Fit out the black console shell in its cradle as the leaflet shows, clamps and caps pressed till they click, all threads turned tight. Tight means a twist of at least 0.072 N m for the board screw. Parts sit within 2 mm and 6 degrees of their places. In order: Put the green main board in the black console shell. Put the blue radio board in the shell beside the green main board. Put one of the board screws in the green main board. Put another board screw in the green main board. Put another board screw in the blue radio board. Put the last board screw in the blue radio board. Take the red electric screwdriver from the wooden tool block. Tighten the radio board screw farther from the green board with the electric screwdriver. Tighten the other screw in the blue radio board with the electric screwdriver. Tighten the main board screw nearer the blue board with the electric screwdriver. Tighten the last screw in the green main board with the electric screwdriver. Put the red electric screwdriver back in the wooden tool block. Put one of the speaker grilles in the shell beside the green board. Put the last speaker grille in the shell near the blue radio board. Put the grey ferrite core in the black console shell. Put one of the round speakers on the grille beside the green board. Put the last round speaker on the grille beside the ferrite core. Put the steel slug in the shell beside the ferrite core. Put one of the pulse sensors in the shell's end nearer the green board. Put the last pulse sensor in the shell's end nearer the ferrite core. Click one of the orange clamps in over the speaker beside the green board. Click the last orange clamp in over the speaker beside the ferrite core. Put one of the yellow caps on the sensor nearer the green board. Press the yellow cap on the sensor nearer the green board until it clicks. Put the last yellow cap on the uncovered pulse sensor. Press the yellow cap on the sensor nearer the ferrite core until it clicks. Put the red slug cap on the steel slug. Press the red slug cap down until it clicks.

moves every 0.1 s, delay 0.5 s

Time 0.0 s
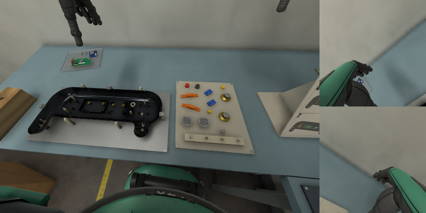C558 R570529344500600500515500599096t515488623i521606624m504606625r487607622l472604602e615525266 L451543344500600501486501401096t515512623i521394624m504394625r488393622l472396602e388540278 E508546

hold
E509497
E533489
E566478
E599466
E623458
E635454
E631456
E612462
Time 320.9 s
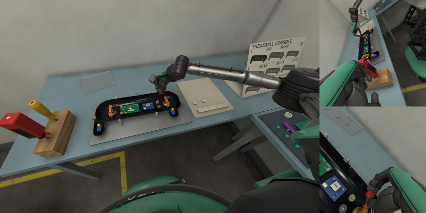C552 R507611363501600500452501588012t515534624i524561625m506561625r490541559l479541554e597551307 L373576278500600500413500451015t517475607i517432608m506457574r490459566l479461559e383517195 E485547

hold
hold
R501501500502501501500
R501503499504501502500
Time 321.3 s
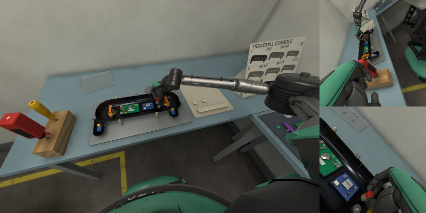C552 R505620360500600499452501588012t515534624i524561625m506561625r490541559l479541554e594555307 L373576278500600500413500451015t517475607i517432608m506457574r490459566l479461559e383517195 E485547

R501503498503500502500
R501503499502500501500
R500504499m500496498r499501499
R500505500
R500504500
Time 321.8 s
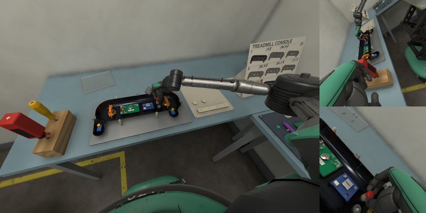C552 R505621360499600501453499588012t515534624i524561625m506561625r490541559l479541554e594556307 L373576278500600500413500451015t517475607i517432608m506457574r490459566l479461559e383517195 E485547

R500504500
hold
hold
hold
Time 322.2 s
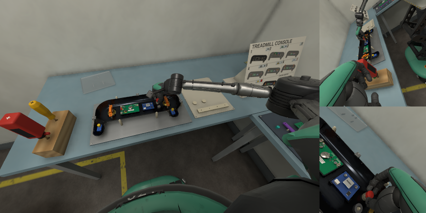C552 R505622360498600504453496588012t515534624i524561625m506561625r490541559l479541554e595557306 L373576278500600500413500451015t517475607i517432608m506457574r490459566l479461559e383517195 E485547

Rt500503500i499498500m500498500
Rt500501500i500500501m500499500
Rt500499500i500501500m500501500
Rt500499499i500502499m500502499
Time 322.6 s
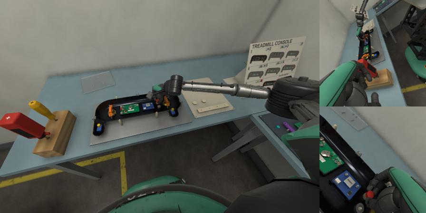C552 R505624360498600504453496588012t515533624i524561625m506560625r490542559l479541554e595558306 L373576278500600500413500451015t517475607i517432608m506457574r490459566l479461559e383517195 E485547

Rt500498499i500503499m500503499
Rt500497500i500503500m500503500
Rt500497500i500503500
Rm500502500r500500502l500499502
R500499500m500502500r500500504l500498503
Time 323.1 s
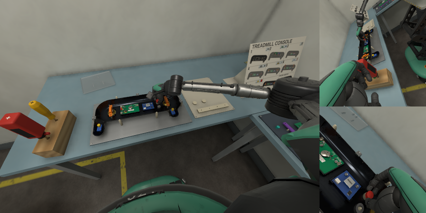C552 R505624360498600504453496588014t515532625i524561626m506561625r490542559l479541554e595558306 L373576278500600500413500451015t517475607i517432608m506457574r490459566l479461559e383517195 E485547

R500498500t500499500
R500496500r500501503l501499503
R500494500r500500502
R500493500499500500500r500500502
R499493500497500499500l500500502
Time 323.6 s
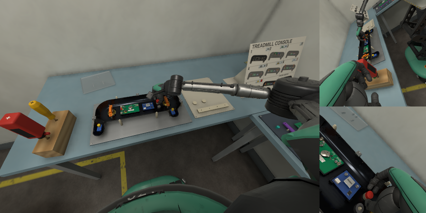C552 R505624360498600504453496588021t515529624i524565625m506565625r490541560l478540555e595558306 L373576278500600500413500451015t517475607i517432608m506457574r490459566l479461559e383517195 E485547

R499495501496500498500r500499501
Rr500499501
R500499500
Rr500499501
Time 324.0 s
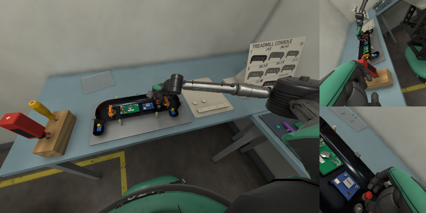C552 R505622360498600504453496588023t515528624i524566625m506566625r490542563l479539558e595557306 L373576278500600500413500451015t517475607i517432608m506457574r490459566l479461559e383517195 E485547

hold
Rt500504500i500496500m500496500
hold
Rt500504500i500496500m500496500
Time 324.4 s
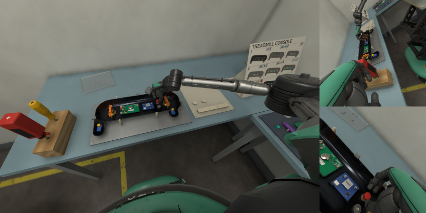C552 R505620360500600500453500588023t515528624i524566625m506566625r490541565l478539560e594556307 L373576278500600500413500451015t517475607i517432608m506457574r490459566l479461559e383517195 E485547

Rt500504500i500496500m500496500
Ri500496500m500496500
Rt500504500i500496500m500496500
Rt500504500i500496500m500496500
Rt500504500i500496500m500496500
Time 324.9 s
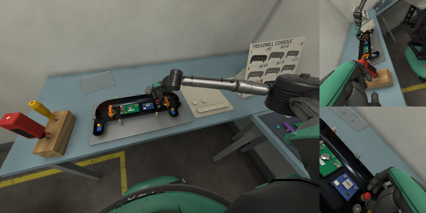C552 R505620360500600500453500588016t515531624i524562625m506563625r490540566l478539560e594556307 L373576278500600500413500451015t517475607i517432608m506457574r490459566l479461559e383517195 E485547

Rt500504500i500495500m500496500
Rt500504500i500495500m500496500
Rt500504500i499496500m500496500
Rt500504500
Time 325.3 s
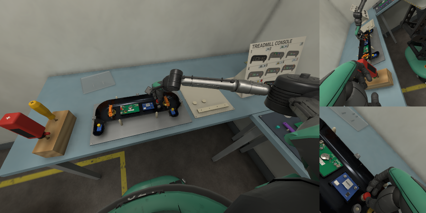C552 R505620360500600500453500588008t515535624i524558625m506558625r490540566l478539560e594556307 L373576278500600500413500451015t517475607i517432608m506457574r490459566l479461559e383517195 E485547

Rt500504499i499498499m500498499
Rt501509497i499495498m500496498r500501498l501501498
R500501500r500500497
R500503500t500503499i500497500m500498500r500500497l501500497
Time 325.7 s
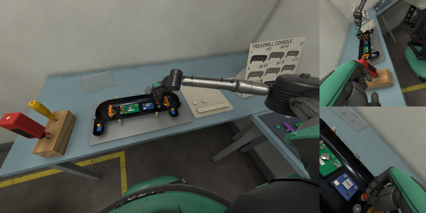C552 R505620360500600500453500588000t515540624i524552625m506553625r490540566l478539560e594556307 L373576278500600500413500451015t517475607i517432608m506457574r490459566l479461559e383517195 E485547

R500505500m500499500r500500497l500500498
R500506500i499497499r500500497l500500498
R500506500t500504499m500498499r500501498l500501498
R500509500t501509497i498495498m500496498
R500512500t502515494i498493497m499494497r500501498l500501498
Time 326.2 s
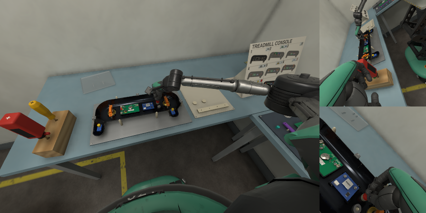C552 R505621360500600500453500588000t515543624i524551625m506551625r490540563l479540558e594556307 L373576278500600500413500451015t517475607i517432608m506457574r490459566l479461559e383517195 E485547

R501516500r500501497l500501498
R501517501i498493497
Rr500501497l500501498
hold
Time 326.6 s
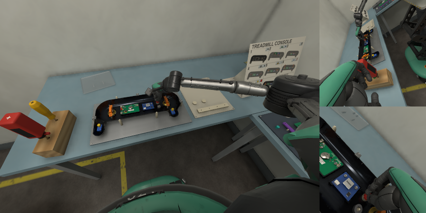C551 R504622361500600500453500588000t515541624i524550625m506550624r490541561l479540555e594557307 L373576279500600500413500451015t517475607i517432608m506457574r490459566l479461559e383517195 E485547

Rl500500498
R502514502r500501499
R502509501e501499500
R502504501
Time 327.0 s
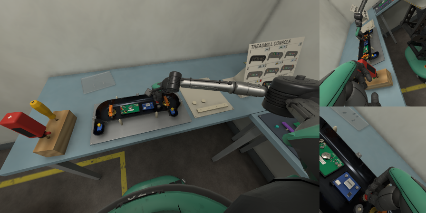C551 R504622362499600501453499588000t513542624i524549625m505549624r490542558l478541553e593557308 L373576279500600500413500451015t517475607i517432608m506457574r490459566l479461559e383517196 E485547

R502499501
R502494501
R502490500
R500488499
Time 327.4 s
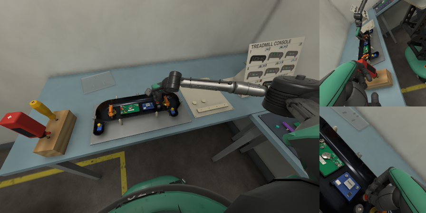C551 R504622361500600500453500588000t513542624i524550625m505549624r490543556l478541551e593557308 L373576279500600500413500451015t517475607i517432608m506457574r490459566l479461559e383517196 E485547

R500490500
R500493500
hold
hold
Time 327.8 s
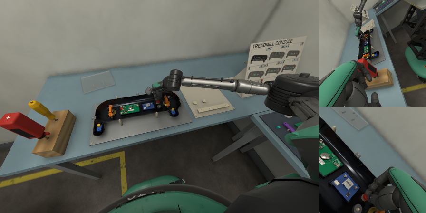C552 R505621360500600500453500588000t515543623i524549625m505549624r490543556l478541551e594556307 L373575278500600500413500451015t517475607i517432608m506457574r490459566l479461559e383517195 E485547

hold
R501485499t501509497i499497499m500499499
R504469499t500491501i502512502m501514502r499500503l501498502
R515462497t500472502i503529502m501525502r500497506l501498505
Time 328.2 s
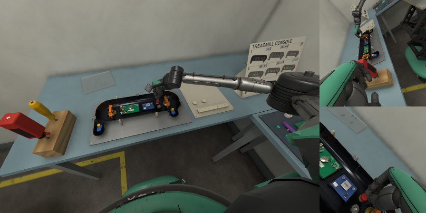C552 R505617360500600500453500588000t515543623i524549625m505549624r490543556l478541551e595554307 L373575278500600500413500451015t517475607i517432608m506457574r490459566l479461559e383517195 E485547

R527462494t500466501i501531500m501528501r500498505l501498508e525479487
R534463493i498519499m500523500r500499503
R537464492i498511498m500513499r500500502
R537466492r500500502
R536468493r500500502l500500501
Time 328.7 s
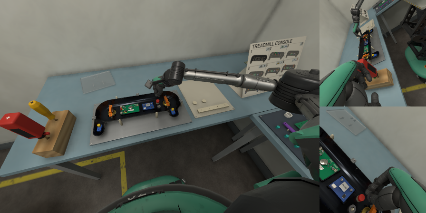C552 R506610360500600500453500588000t515543623i524551626m505552625r490543557l478541551e596552307 L373575278500600500413500451015t517475607i517432608m506457574r490459566l479461559e383517195 E485547

R529475494r500500502
R520482495r500500502
R510490498
Rr500500501
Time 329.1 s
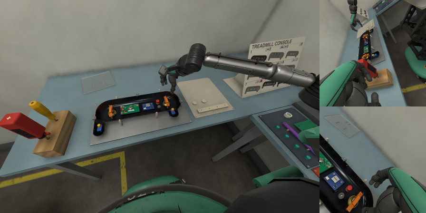C552 R519595357500600500453499588056t515511625i524580626m506582626r490541562l479539559e608544299 L373576279500600500413500451015t517475607i517432608m506457574r490459566l479461559e383517195 E485547

hold
hold
hold
hold
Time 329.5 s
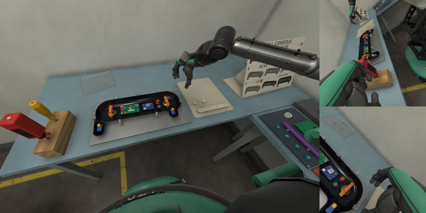C551 R531583354500600500453500588060t515509624i524584625m506584625r490541565l479539560e617539290 L373576279500600500413500451015t517475607i517432608m506457574r490459566l479461559e383517195 E485547

hold
hold
hold
hold
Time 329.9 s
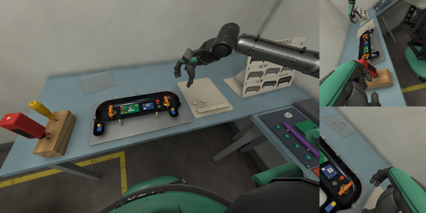C552 R532583354500600500453500588060t515509624i524584625m506584625r490541566l479539560e617539289 L373576279500600500413500451015t517475607i517432608m506457574r490459566l479461559e383517195 E485547

hold
hold
hold
hold
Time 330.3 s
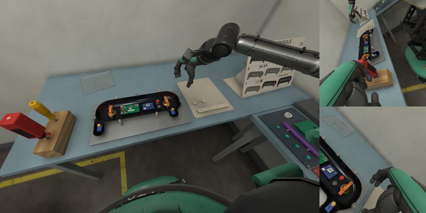C552 R532583354500600500453500588060t515509624i524584625m506584625r490541566l479539560e617539289 L373576279500600500413500451015t517475607i517432608m506457574r490459566l479461559e383517195 E485547

hold
hold
hold
hold
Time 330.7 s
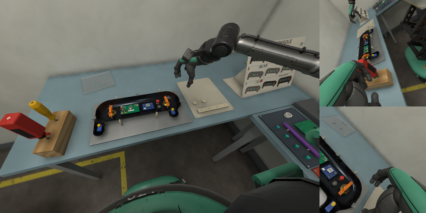C552 R532583354500600500453500588060t515509624i524584625m506584625r490541566l479539560e617539289 L373576279500600500413500451015t517475607i517432608m506457574r490459566l479461559e383517195 E485547

done
